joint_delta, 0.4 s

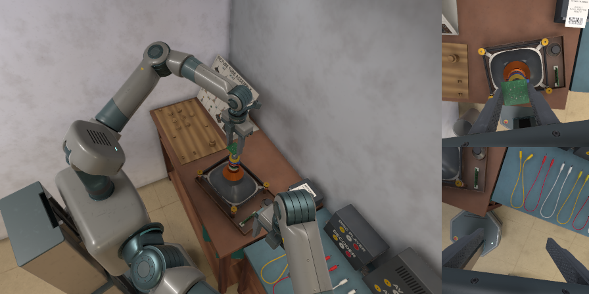R joints 123 76 -80 129 -55 116 -118, 348 -401 379, 0 0 -100, 0 -100 0, 128. L joints 118 16 -103 97 116 -83 77, 557 3 304, 0 1 -100, 1 -100 -1, 49. Torso joints 634. Base. Camera 54 -508 1144, 42 50 -76, 78 -63 2

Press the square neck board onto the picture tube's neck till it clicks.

R500501500500500500499500 L489493494502488513507489 B500500500
